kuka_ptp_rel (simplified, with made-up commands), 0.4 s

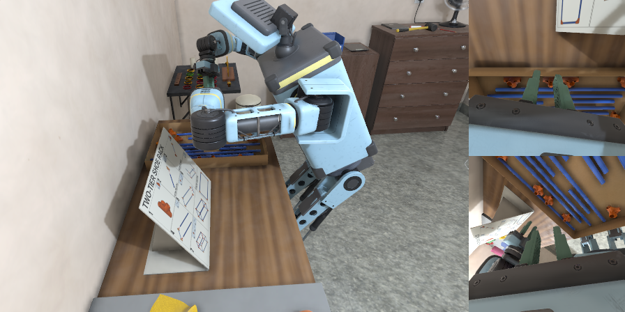R joints 123 67 -80 124 -62 72 -89, 407 -193 275, 0 56 -83, -56 -69 -46, 23. L joints 121 22 -96 117 -90 84 -8, 392 41 135, 0 1 -100, 97 -22 0, 24. Torso joints 393. Base. Camera 336 1083 770, -2 -83 -55, -100 4 -3

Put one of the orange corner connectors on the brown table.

R: PTP_REL {A1 4.09, A2 -9.19, A3 0.02, A4 -0.13, A5 2.53, A6 -9.41, A7 16.53}
L: PTP_REL {A1 -4.72, A2 -10.05, A3 -2.56, A4 -10.37, A5 -4.29, A6 -2.75, A7 11.50}
